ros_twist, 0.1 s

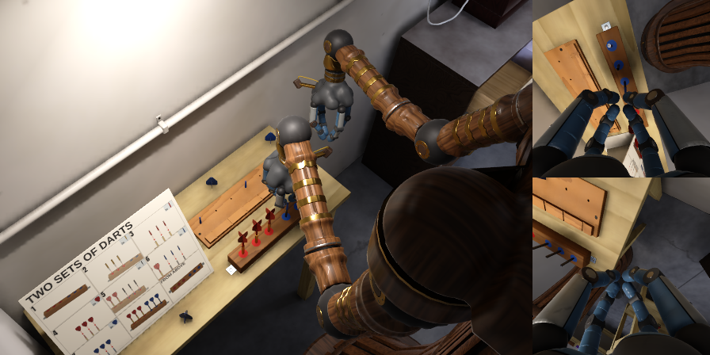R 609 -302 109, -27 28 -92, -40 -90 -16, 14, tips 0 -16 179, 16 0 179, 0 17 179, -16 0 179. L 530 -32 152, 1 -1 -100, -90 -43 -1, 16, tips 0 18 179, 17 0 179, -1 -18 179, -18 0 179. Base. Camera 46 575 1431, 37 -40 -84, -70 -71 3

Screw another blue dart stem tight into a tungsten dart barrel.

right_twist: {linear: {x: 0.000, y: 0.000, z: 0.000}, angular: {x: 0.00, y: 0.00, z: 0.00}}
right_gripper: {position: 0.014}
right_thumb: {thumb_x: 0.000, thumb_y: 0.000, thumb_z: 0.000}
right_index: {index_x: 0.000, index_y: 0.000, index_z: 0.000}
right_middle: {middle_x: 0.000, middle_y: 0.000, middle_z: 0.000}
right_ring: {ring_x: 0.000, ring_y: 0.000, ring_z: 0.000}
left_twist: {linear: {x: 0.174, y: 0.093, z: 0.135}, angular: {x: 0.00, y: 0.07, z: 1.42}}
left_gripper: {position: 0.016}
left_thumb: {thumb_x: 0.000, thumb_y: 0.000, thumb_z: 0.000}
left_index: {index_x: 0.000, index_y: 0.000, index_z: 0.000}
left_middle: {middle_x: 0.000, middle_y: 0.000, middle_z: 0.000}
left_ring: {ring_x: 0.000, ring_y: 0.000, ring_z: 0.000}
cmd_vel: {linear: {x: 0.000, y: 0.000}, angular: {z: 0.00}}
